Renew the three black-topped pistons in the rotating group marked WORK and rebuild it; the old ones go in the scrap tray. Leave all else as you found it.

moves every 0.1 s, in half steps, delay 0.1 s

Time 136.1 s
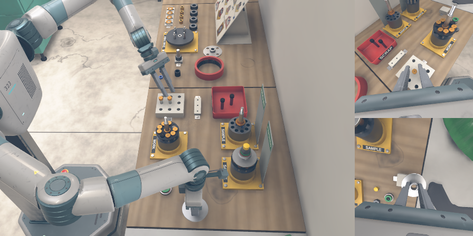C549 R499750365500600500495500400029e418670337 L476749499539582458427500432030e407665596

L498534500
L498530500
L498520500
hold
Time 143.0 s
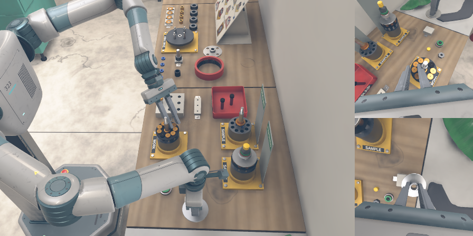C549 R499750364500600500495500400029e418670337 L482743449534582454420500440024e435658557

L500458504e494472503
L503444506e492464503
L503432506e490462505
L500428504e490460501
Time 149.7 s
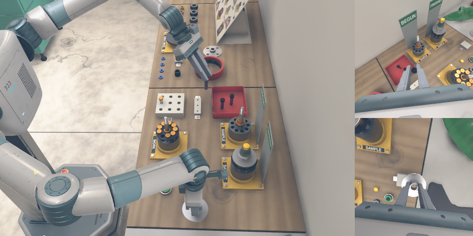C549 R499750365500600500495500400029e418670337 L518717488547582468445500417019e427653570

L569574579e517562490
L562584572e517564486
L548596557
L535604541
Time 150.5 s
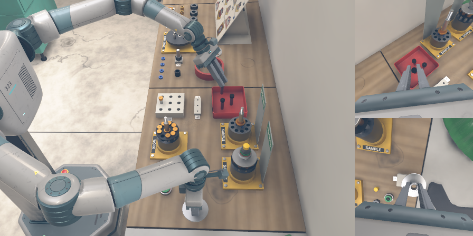C549 R499750365500600500495500400029e418670337 L536746507548582468445500416019e430673569

L496542498
L496530500
L498516500
hold
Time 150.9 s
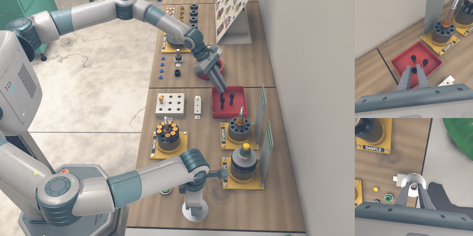C549 R499750364500600500495500400029e418670337 L536754507548582469445500416019e430677568

hold
hold
L496502498500500500511
hold
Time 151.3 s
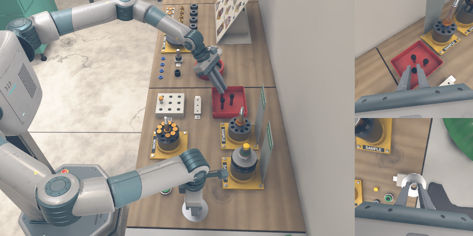C549 R499750365500600500495500400029e418670337 L536755507548582469445500416019e430678568

hold
L498498500
L498494500
L498480500
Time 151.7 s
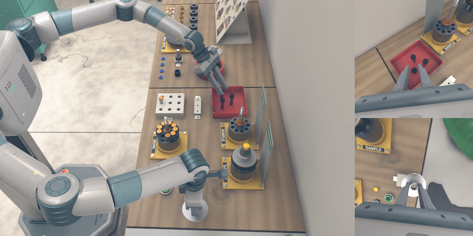C549 R499750365500600500495500400029e418670337 L536756507548582469445500416030e430678568

L492460501
L470438497
L441424494
L411428491
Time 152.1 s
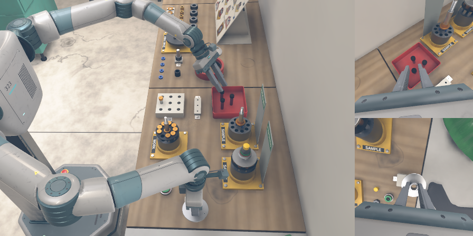C549 R499750365500600500495500400029e418670337 L534749506548582469445500416030e430676569

L388440490e454446563
L374458489e451454564
L368470486
L364480486
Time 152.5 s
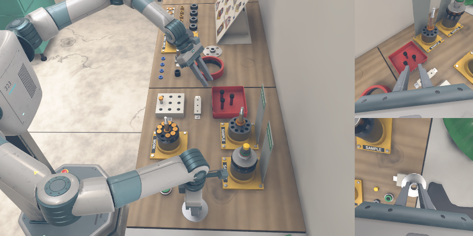C549 R499750365500600500495500400029e418670337 L516740505549581469445501416030e422666580

L364486484
L364494486e455492547
L364500486
L364508486
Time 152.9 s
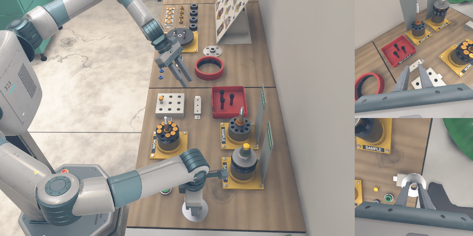C549 R499750365500600500495500400029e418670337 L494737503549581469445501416030e413663590

L366518486
L378536487e473526529
L396550489e482532520
L431552491e496530504
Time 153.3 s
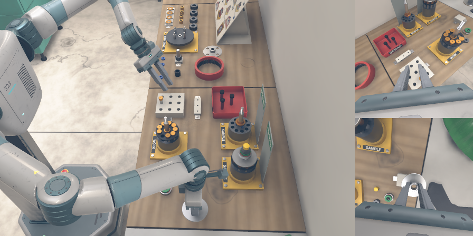C549 R499750365500600500495500400029e418670337 L473741501549582469445501416030e407665597

L461544494
L486526498
hold
hold
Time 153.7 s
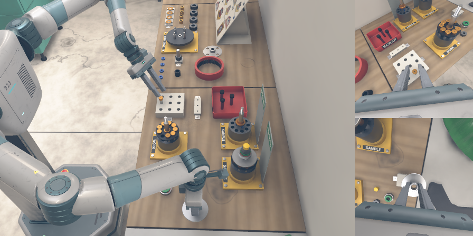C549 R499750365500600500495500400029e418670337 L467748500548582469445500416030e406670598

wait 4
L498498498
hold
hold
L500512498
L500526498
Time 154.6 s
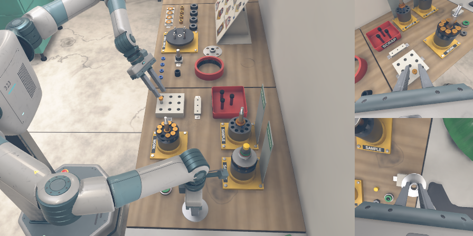C549 R499750365500600500495500400029e418670337 L467749500548582469445500416030e406670598

L500534500
L500530500
L498520500
hold
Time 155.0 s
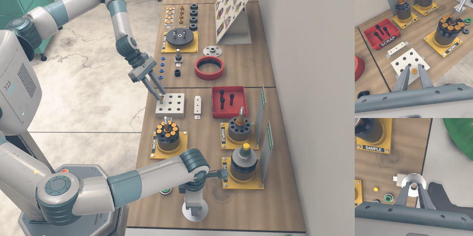C549 R499750365500600500495500400029e418670337 L467753500548582469445500416030e406673598

hold
hold
L498498498500500500470
hold
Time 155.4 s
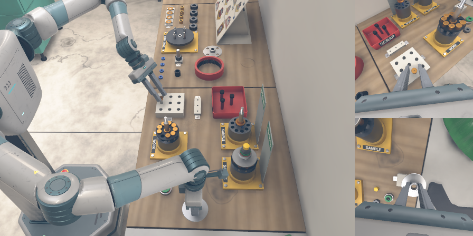C549 R499750365500600500495500400029e418670337 L467755500548582469445500416030e407674598

hold
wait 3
L498486500
L498472500
L498452500e500470498
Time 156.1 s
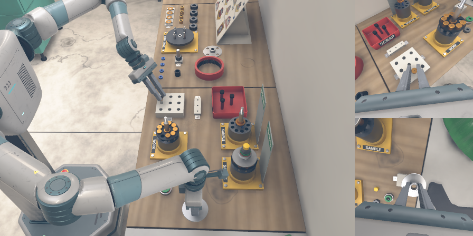C549 R499750365500600500495500400029e418670337 L467755500548582469445500416019e407674598

L496438500e496458502
L498424500
L498414498
L499398488
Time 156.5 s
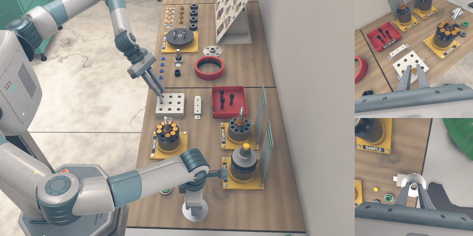C549 R499750365500600500495500400029e418670337 L467746500548582469445500416019e406668598

L499384472e510436483
L503382449e528428463
L504386425e546426443
L506400405e560432425
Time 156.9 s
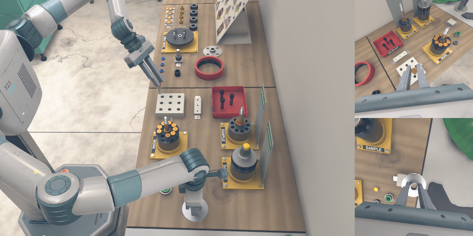C549 R499750365500600500495500400029e418670337 L467728496548582469445500416019e406658596

L507412393e567436410
L508426385e570440398
L507434377e569446390
L508446372e568456382
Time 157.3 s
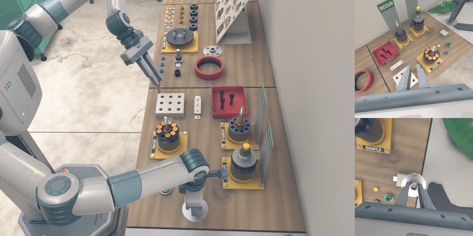C549 R499750364500600500495500400029e418670337 L469713479548582469445500416019e416647583

L508454368e563462379
L508468366e559468373
L508478366e553476374
L507504377e549496378
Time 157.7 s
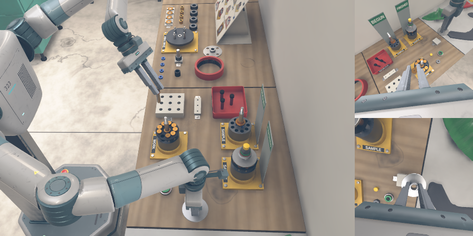C549 R499750364500600500495500400029e418670337 L470705458548582469445500416019e427639562

L507528393e545516393
L504556429e536536426
L500572466e528550461
L499582492e523558486
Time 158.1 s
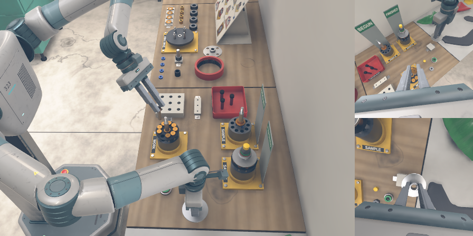C549 R499750364500600500495500400029e418670337 L472708438548582469445500416019e434639543

L496584502e519560494
L496578504e517558492
L496570502e513550495
L496546502
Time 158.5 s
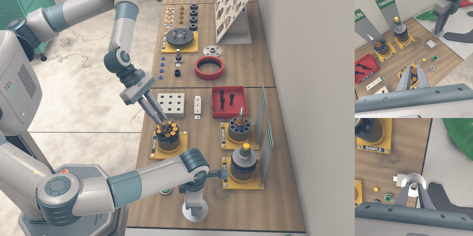C549 R499750365500600500495500400029e418670337 L472723437548582469445500416019e437648541

hold
hold
hold
hold
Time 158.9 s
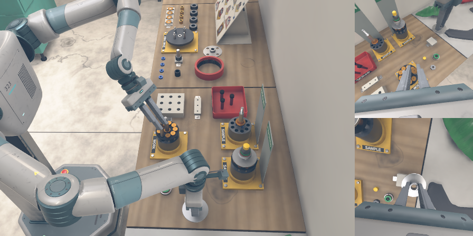C549 R499750364500600500495500400029e418670337 L472729437548582469445500416019e438652541

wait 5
L498498504
L499500506
L499504506500502500500
L498510504
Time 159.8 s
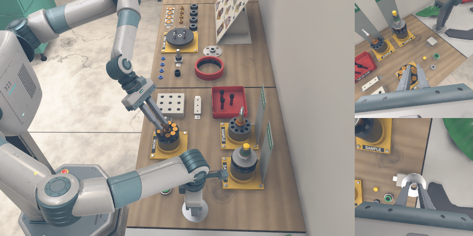C549 R499750364500600500495500400029e418670337 L472729438548582469445500416019e438652541

L498520502
L496528502
L496536502
L498538502
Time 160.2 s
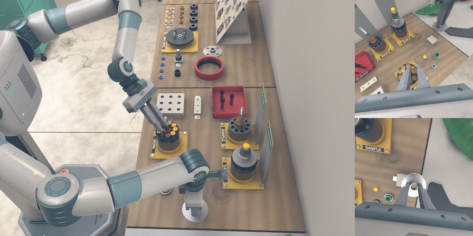C549 R499750364500600500495500400029e418670337 L472733438547582468444500417019e439655541

L498538502
L498536502e506528495
L498536502e505526491
L496540502e505528491
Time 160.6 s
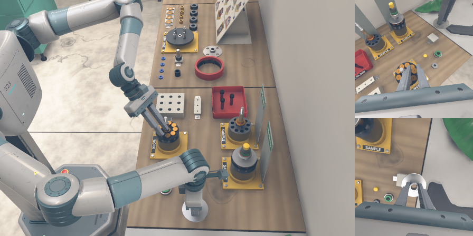C549 R499750364500600500495500400029e418670337 L472738438548582468444500417019e440659541

L498542502e505532491
L502538502e505530491
L502530502e503520494
L500520502
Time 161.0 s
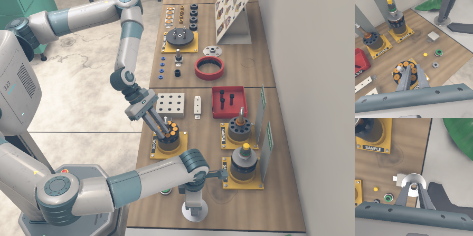C549 R498750364500600500495500400029e418670337 L472742437548581468444500417019e440663540

L498510504
L496498504
L494496505
hold
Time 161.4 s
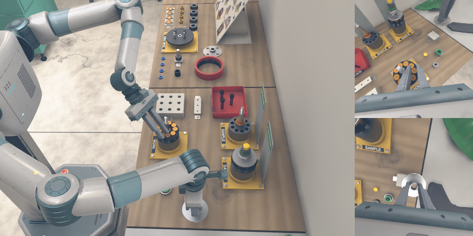C549 R499750364500600500495500400029e418671337 L472743437548582468444500417019e440663540

hold
L494496505500500500510
L496496504500500500505
hold
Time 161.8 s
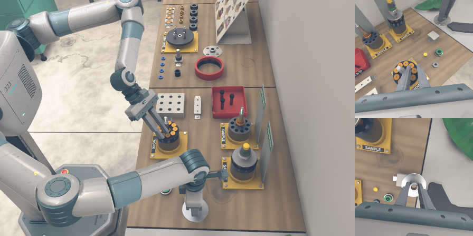C549 R499750364500600500495500400029e418670337 L471743437548582468444500417027e440662540

L498498504
L498498502
L498488502
L498476502
L496456498
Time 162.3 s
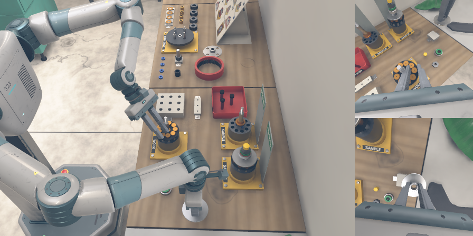C549 R499750364500600500495500400029e418670337 L472742438548582468444500417024e440662541

L493442495e495460494
L493432495e493452495
R497494506 L494430497e492450497
R491486525 L496426500e490452501
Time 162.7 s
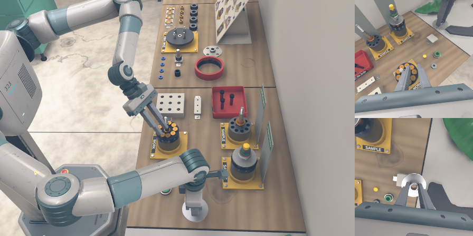C549 R499750364500600500495500400029e418670337 L471734437548582468444500417024e439656540

R481476552 L497426506500500500540e487450509
R473464581 L500426534503500506540e481454528
R465456602 L501430566505500510540e472454553
R462448613 L505442600510498515516
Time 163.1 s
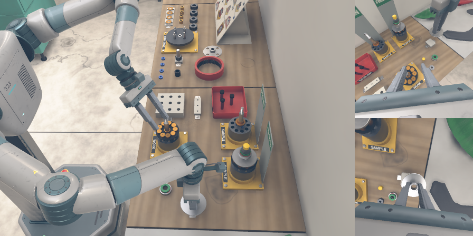C549 R497748371500600500494500400029e418668337 L471723437547582469444500417065e437647542

R462446617 L505460618512500517500
R462446615 L505476626512500521500
R464446614 L508486628514500523500e462494580
R462446615 L508492628515500525500e465498570
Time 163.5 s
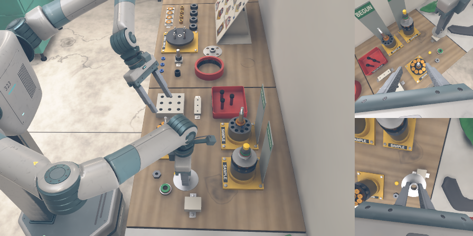C549 R491739390500600500494500400029e421663342 L473715455540588474444500417081e431642556

R462444613 L506494628517500524500e467500564
R462444613 L506494628517500524500e470504558
R460446613 L506496630517500524500e473506549
R460448615 L506498630517500524500
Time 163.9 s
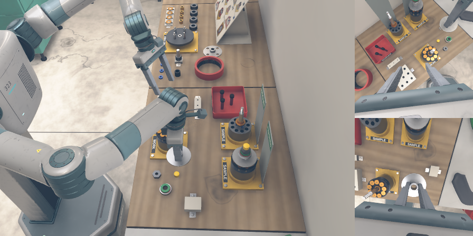C549 R485731409500600500495500400029e424658349 L475714477527595482444500417081e425642568

R460450615 L506498628517498524500
R462454615e522472576 L506498628516498522500
R462460615e521472580 L508496628514500521500
R463480609e520484578 L508494628514500519500
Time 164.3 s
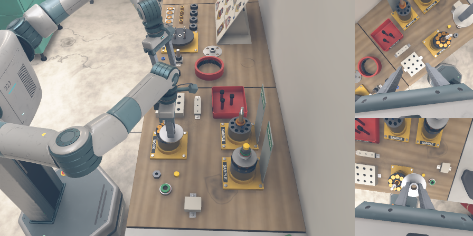C549 R480723428500600500494500400029e428652360 L476714499513599491445500417081e420643576

R466504596e520500570 L505492624512500519500
R477526565e515516547 L505492606512500515500
R487542532e511526523 L503492582509500511500
R495546507 L501494548
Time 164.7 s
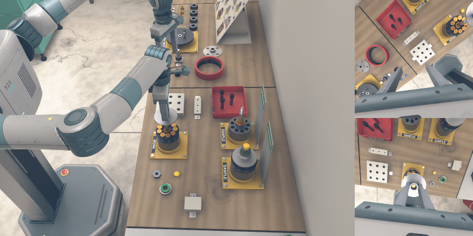C549 R475722445500600500495500400029e431650372 L478713520502600497444499417081e416644582

R496540496
R496526496
R498510498
hold
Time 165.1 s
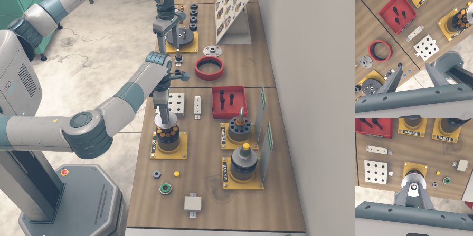C549 R474730446500600500495500400029e432654372 L479713526500600500444500417081e415644583

hold
hold
hold
hold
L498496496
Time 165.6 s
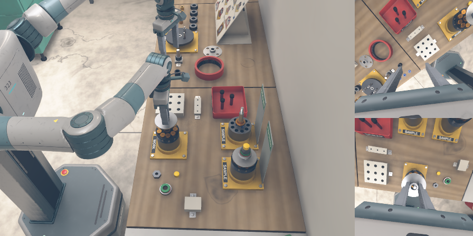C549 R474730446500600500495500400029e432655372 L479713526500600500444500417081e415644583

R497496494 L497496494
L497496492
hold
hold
hold
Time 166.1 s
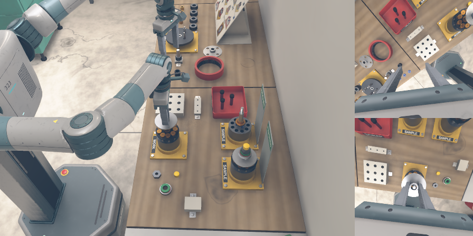C549 R474730446500600500495500400029e432655372 L479712525500600500445500417081e415644583

hold
R496498496
R498500496
R498504496
R498510496
R498522498
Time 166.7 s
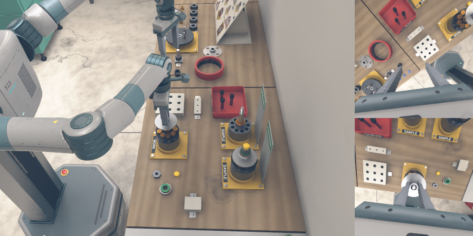C549 R474731446500600500495500400029e432655372 L479712525500600500444500417081e415644583

R496534498
R498542498
R498544498
R498536498
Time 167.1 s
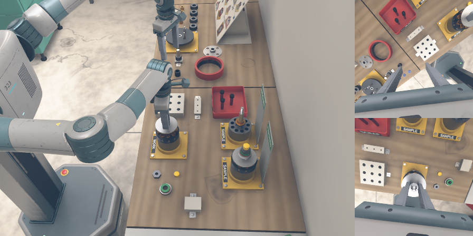C549 R474737446500600500495500400029e433658372 L479712525500600500444500417081e415644583

R496528498
hold
hold
hold
